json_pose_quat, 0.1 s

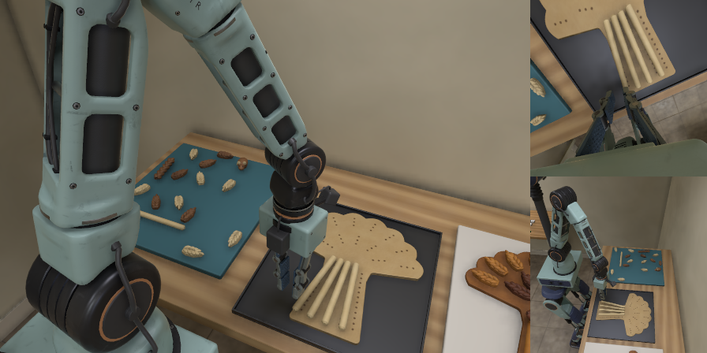R 299 -132 71, 1 0 -100, -21 -98 0, 20. Base. Camera -148 -301 674, 72 35 -60, 43 -90 -1
{"arm": {"position": [0.299, -0.132, 0.071], "rotation": [0.001, 0.995, -0.104, 0.006], "gripper": 0.020}, "base": [0.000, 0.000, 0.000]}

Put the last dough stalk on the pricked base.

{"arm": {"position": [0.307, -0.085, 0.077], "rotation": [-0.003, 0.986, -0.169, 0.005]}}
